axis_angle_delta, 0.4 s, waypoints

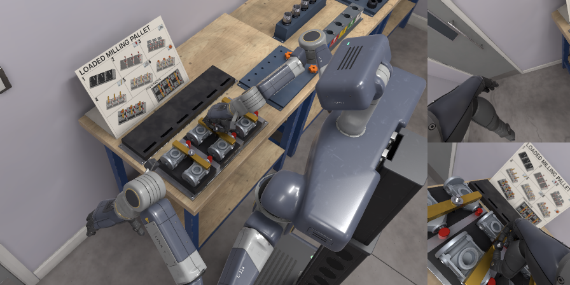R 459 -105 64, 0 0 -100, 99 16 0, 11, tips 17 28 107, 18 63 108, 6 44 67, -10 41 60, -21 40 54. L 403 439 271, -13 7 -99, -93 -35 10, 96, tips 15 12 123, 21 -106 124, 4 -106 125, -13 -107 122, -28 -104 102. Base. Camera -4 662 1215, 31 -50 -81, -83 -56 3

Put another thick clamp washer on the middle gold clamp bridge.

right position: 0.0 0.0 0.0; rotation: -0.80 -0.59 0.11 0.1; gripper: 1.3; thumb: 0.0 -0.2 0.0; index: 0.0 0.2 0.0; middle: 0.0 0.0 0.0; ring: 0.0 0.0 -0.1; little: 0.0 0.0 0.0
left position: 0.0 0.0 0.0
base: 0.0 0.0 0.0
